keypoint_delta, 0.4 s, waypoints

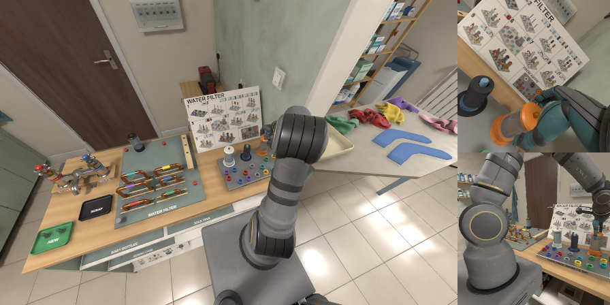R 187 568 549, 1 100 0, -28 0 96, 60, tips 13 3 105, 17 76 106, 3 76 105. Base. Head -19 51. Camera 1544, 0 78 63, 100 0 0

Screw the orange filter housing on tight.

R502500500503501508494500495t500502500i500498500m500497500 B500500500
